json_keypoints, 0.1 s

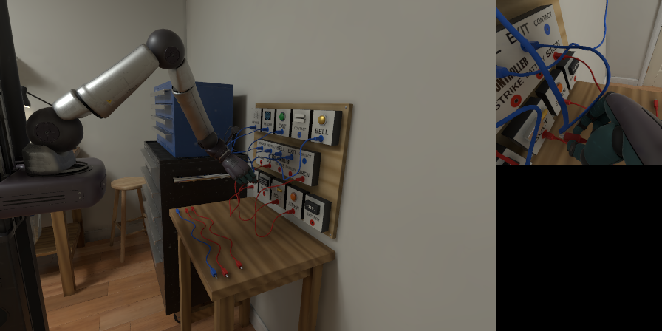R 657 24 182, 67 12 -73, 6 -99 -11, 1, tips 16 35 124, 16 58 125, 6 44 65, -10 43 58, -22 41 53. Base. Camera 200 -785 456, 46 86 -23, 89 -46 4
{"arm": {"points": [576.3, 8.9, 270.1, 655.9, 34.2, 183.3, 657.2, 13.1, 181.0], "thumb": [16.4, 34.5, 123.8], "index": [16.3, 57.5, 125.2], "middle": [6.4, 44.1, 65.1], "ring": [-10.0, 42.6, 58.2], "little": [-21.9, 40.7, 52.7]}, "base": [0.0, 0.0, 0.000]}

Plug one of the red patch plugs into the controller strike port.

{"arm": {"points": [624.6, 7.8, 302.6, 706.1, 24.0, 215.4, 704.9, 4.2, 213.0], "thumb": [15.4, 40.5, 122.9], "index": [16.3, 50.5, 123.2], "middle": [6.4, 44.0, 65.2], "ring": [-10.1, 42.7, 58.2], "little": [-21.0, 40.8, 52.2]}, "base": [0.1, 0.1, 0.000]}
